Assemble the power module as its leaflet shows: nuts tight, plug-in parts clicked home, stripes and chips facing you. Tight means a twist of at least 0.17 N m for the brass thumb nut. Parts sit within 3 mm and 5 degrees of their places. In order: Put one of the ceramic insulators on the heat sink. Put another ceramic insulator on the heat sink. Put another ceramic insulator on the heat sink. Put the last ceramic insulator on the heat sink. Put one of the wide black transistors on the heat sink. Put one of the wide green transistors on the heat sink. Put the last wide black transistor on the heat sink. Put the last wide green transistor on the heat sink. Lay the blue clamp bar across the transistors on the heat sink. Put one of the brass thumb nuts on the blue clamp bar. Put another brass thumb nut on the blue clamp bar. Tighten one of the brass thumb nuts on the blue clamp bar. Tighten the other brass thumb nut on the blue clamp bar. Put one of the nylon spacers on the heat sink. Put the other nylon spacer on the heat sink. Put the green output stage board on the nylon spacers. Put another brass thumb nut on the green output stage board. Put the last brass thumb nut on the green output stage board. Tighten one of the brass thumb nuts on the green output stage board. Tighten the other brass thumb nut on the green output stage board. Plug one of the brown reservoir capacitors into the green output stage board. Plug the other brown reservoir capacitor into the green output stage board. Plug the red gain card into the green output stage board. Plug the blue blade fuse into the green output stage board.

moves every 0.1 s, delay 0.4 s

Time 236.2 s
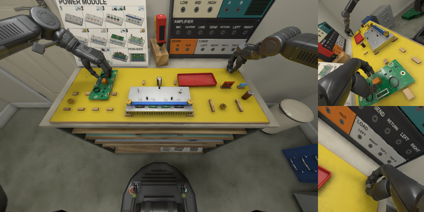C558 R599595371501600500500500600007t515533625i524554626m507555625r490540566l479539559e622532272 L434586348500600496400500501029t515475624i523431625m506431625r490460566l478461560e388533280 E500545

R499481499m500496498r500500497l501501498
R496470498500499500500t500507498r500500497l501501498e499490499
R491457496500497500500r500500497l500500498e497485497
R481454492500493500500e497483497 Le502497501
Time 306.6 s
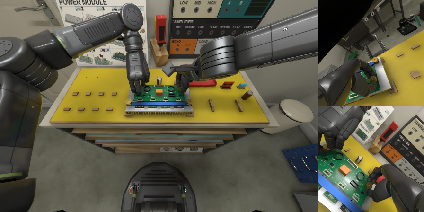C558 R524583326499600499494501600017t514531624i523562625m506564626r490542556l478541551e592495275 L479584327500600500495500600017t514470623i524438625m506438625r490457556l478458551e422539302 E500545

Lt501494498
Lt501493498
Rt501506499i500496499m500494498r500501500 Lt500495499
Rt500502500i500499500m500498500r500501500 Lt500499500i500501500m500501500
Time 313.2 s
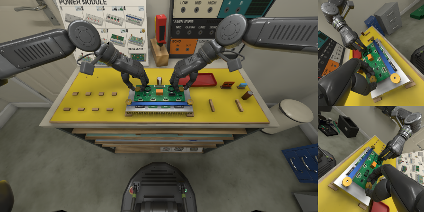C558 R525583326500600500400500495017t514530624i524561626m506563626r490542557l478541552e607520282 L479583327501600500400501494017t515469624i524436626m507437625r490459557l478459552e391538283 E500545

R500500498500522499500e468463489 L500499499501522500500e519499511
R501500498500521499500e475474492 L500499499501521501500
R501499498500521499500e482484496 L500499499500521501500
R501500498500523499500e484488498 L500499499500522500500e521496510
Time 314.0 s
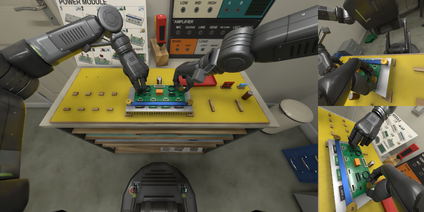C558 R525583326499600499436500577017t514531624i524561626m506563626r490543556l478542551e594491270 L478583327501600499436501577017t515469625i524437625m506437625r490457556l478458551e409543297 E500545

R500500499500546499500e489519527 L500500499500546500500e536478508
R500500499500555499500e479523535 L500500499501555501500e540465505
R500500499500558499500 L500499499501557501500e539460500
R500500498500544498500e463504520 L499499499500543500500e528470497
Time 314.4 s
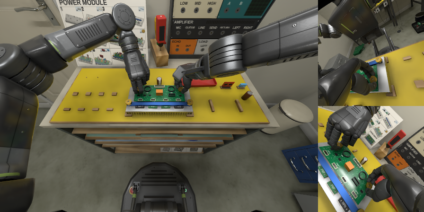C558 R524583326499600500463500593016t515531624i524561625m506564626r490543556l478542551e591491271 L478584327500600499464501593017t515469625i524437625m506437625r490457556l478458551e417542300 E500545

R499499498500521498500 L498499499500521500500
R500500498
R500499498500501499500 L500499499500501500500t497490497
hold
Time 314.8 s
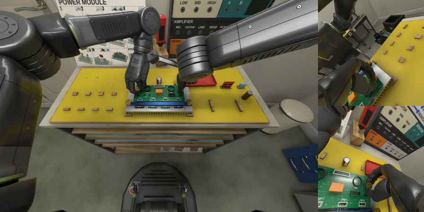C558 R524583326498600500534501594017t515531624i524561625m506563626r490543556l478542551e583497282 L478583327500600500535500594017t516469625i524437625m506437625r490457556l478458551e432529302 E500545

Rt503508498 Lt497494498i499501500m500504499
R500499498500499499500t502504499i499498499m500496498 L500499499500499500500t499497499m500502499
R500499498500498499500t501500500i500501500m501500500 L500499499500498500500t501500500i501500500m500500499
R500499498500497499500t500499500m500501500 L500499498500498500500t500501500i501499500m500499500
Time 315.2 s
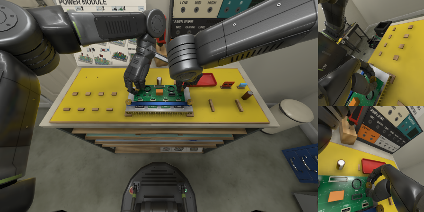C558 R524583326499600500552500586016t514531624i524561625m506564626r490543556l478542551e579497284 L478583327500600500552501586017t516469625i524439625m506437625r490457556l478458551e435525302 E500545

R500499499500497499500t500498500i500501500m500501500 L500499499500497500500t500502500i500498500m500499500
R500499499500485499500t500497500i500502500m499501500 L500499499500485500500t500502500i500497500m500498500
R501499499500466499500t500496500i500503500m500503500e533507492 L500499499501466500500t500503500i500496500m500497500e486502498
R501499499500453500500i499506500m500504499r500500503l500499501 L499499499501453500500t500503500i500498500m500496500
R501499499500450500500t501497500i499504500m500502499r500498506l501498505e549517485 L499498499500450499500t499503500i500498500m500498500r500502502l500501501e469500493
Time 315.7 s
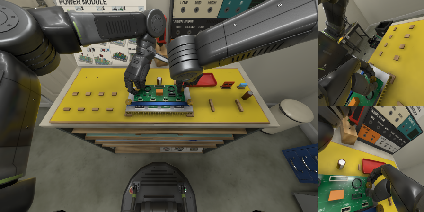C558 R524583326499600500551500586018t514531624i524563625m507565626r490543556l478542551e579497284 L478583327500600499551501586019t517470625i524438625m506436625r490457556l478458551e435525302 E500545

R501499499500451500500r500499504l500498504 L499499498500451499500r500502506l501502505
R500498499500454500500r500498505l501499506 L499499499500455499500i500498500r500500505l500501503
R500498499500458500500m500499500r500499504e528517490 L499499499500458499500r500501503l501502505
R500499500501461501500r500498503l501500504 L499498499500461499500r500500502l501501504e464506486
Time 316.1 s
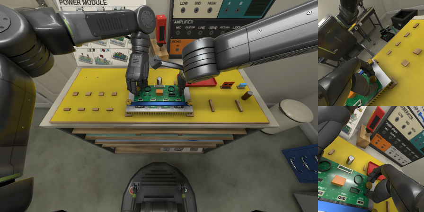C558 R524583326500600500520500598025t514527624i525565626m506568626r490543556l478542551e590500281 L479584327499600500520500598025t516473625i524434625m506433625r490457556l478458551e430526301 E500545

R500498500501464501500r500500502l500500502e522534502 L499498498500464499500r500500502e465511486
R500499500500464501500r500500502e522550509 L499499498500464499500r500500502l500500502
R501500500500462500500 L500499499500463500500r500500502l500500502
R501500500500461500500e506554516 L500499499500462500500r500500502l500500501
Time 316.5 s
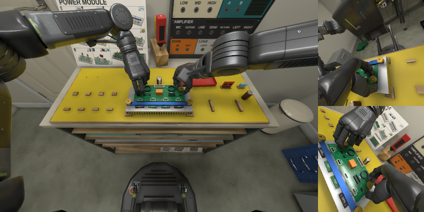C558 R524583326501600499447501585029t515525624i524569626m506569625r490541563l479539557e606507276 L478584327500600500447500585029t516475625i524432625m506431625r490459561l478460555e415526297 E500545

R500498499501470500500e502546514 L499498498500471499500
R501500499500486500500 L499499499500486499500r500501501
R500499499500496500500 Lr500501501
hold
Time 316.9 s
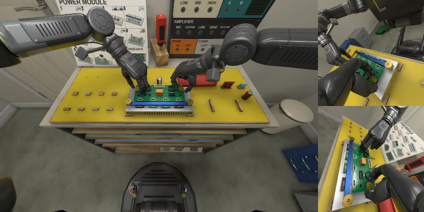C558 R525583326500600499411501546029t515525624i523569625m506569625r490540566l478539559e613523278 L478583327500600500411500546029t516475625i524432625m506431625r490459564l479461559e402528290 E500545

R500499499
Ri500499500m500499500 Lt499498499i500499500
Rt500504500i500495500m500495500 Lt499494499i500504500m500505500
R500500499m500495500 L501500499t500494500
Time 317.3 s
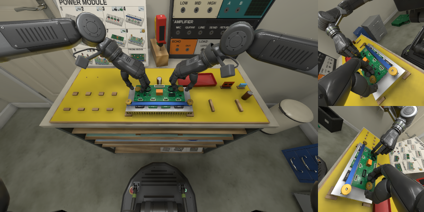C558 R525583326500600500402500521029t515525624i523569625m506569625r490540566l478539559e614535282 L478583327501600500402501521029t516475625i524432625m506432625r490460566l479461559e397526285 E500545

R499501499t500504500i500495500m500495500 Lt500496500m500505500
R499501499500501500500t500503500i500495500m500495500 Lt500502500i500504500m500505500
R500500499t500499500i500495500m500500499 L500500498501501500500m500499500
R500499499500501500500i500494500m500501500 Li500504500m500499500
R500499499500502500500t500502499i500498499m500497499 L499499499500502501500i500504500
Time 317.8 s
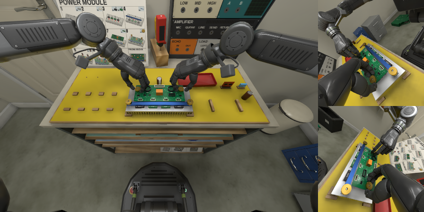C558 R525583326500600500402500521022t515528624i524565626m506565625r490540566l478539559e614535282 L478584327501600500402501521021t515471624i524434625m506435625r490460566l479461559e397526286 E500545

R500499499501502500500t501512498i499494498m500492498r500500498l501500499 Lt500498500i499500500m500502500
R501499499501506500500t502519495i498491496m499489496r500500497l501500497 L500499499500505500500t501489498i498504499m500507498r500500499l500500499
R501499499500511500500 L500499499500511500500t502480494i498509497m499511496r500500497l500500497
R500499500500514500500t501517495i498490497m499489496r500500497 L500499499500514500500t502480493i498510496m499511495l501500497
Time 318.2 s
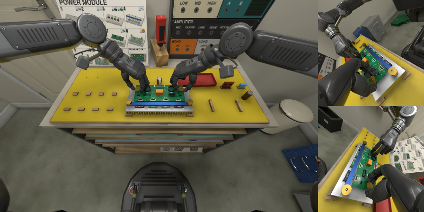C558 R524584326500600500402500522020t515528624i524561626m506564625r490540566l478539559e614535282 L479584326501600500402501522021t515473624i524438625m506436625r490460566l479461559e397526286 E500545

R500499500500515500500t502519493i498490496m500488495r500500497l501500498 L500499499500515500500t501485495i499508497m500509496r500500497
R500499500500515500500t503522492i498489496m500487494l501500498 L500499499500515500500r500500497l501499498e512502509
R501499500500515500500t505524491i498489496m499485494r500500497l500500498e500490497 L500499499500515500500t499486496l500500498
R501499500501515500500l500500498 L500499499500515500500t499483494i499508497m500509496r500500497l500500498
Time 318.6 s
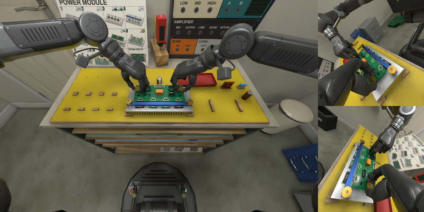C558 R524584326500600500404500528016t515530624i524560625m506563625r490540564l479540557e615534281 L479584326500600500404500528018t515470624i523438625m506437626r490460565l479461559e398527287 E500545

R501499500501516500500r500501497l500500498 L500499499500515500500t498481494i498509497m500510496r500500497l500500498
R501499500500516500500m499484493l500501498 L500499499500515500500t498479492i498510497m499511495l500499498
R501499501500516499500 L500499499500515500500t497479492r500499498l500499498
R501499501500515499500t507524492r500501498l500501499 L500499499500515500500m500511495l500499498
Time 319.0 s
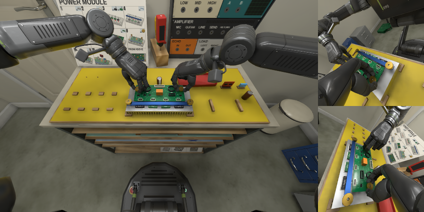C558 R524584326500600500413500550015t512531624i524558625m507563626r490540560l479540555e615531279 L479584327501600500413500550016t518469624i524439625m506437625r491460561l479460555e403528291 E500545

R501499500500516500500 L500499499500515501500t495480492r499499499
R501499500500516500500 L501499499500515501500e515499507
R501499500500516499500t507524491r499501499l500501499 L500499499500515500500t494480492r499499499l500499499
R501499500500516499500e493491504 L500498499500516500500
